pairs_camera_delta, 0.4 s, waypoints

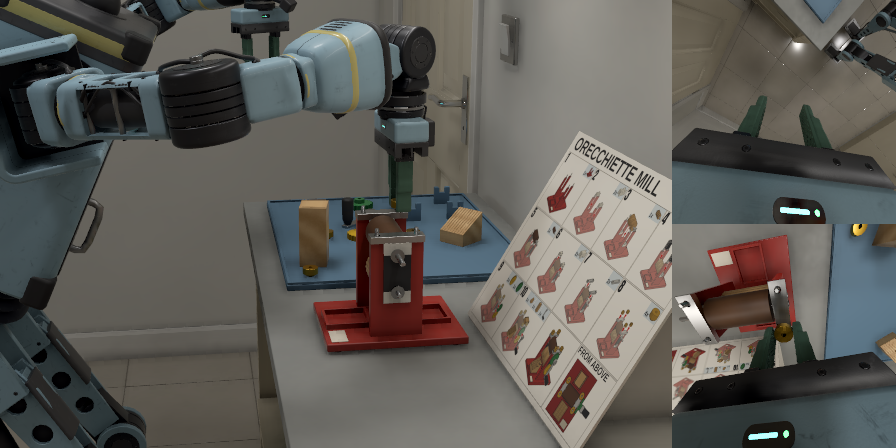R 90 -33 1436, 1 96 28, -22 -27 94, 25. L -153 -321 2108, 1 96 29, -83 17 -53, 47. Base. Camera 543, -1 -96 -28

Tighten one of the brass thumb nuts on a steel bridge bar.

R: position x=+0 y=+0 z=+1 rotation rx=+0.3 ry=+50.5 rz=+14.9 grip=-24 | L: position x=+0 y=+0 z=+0
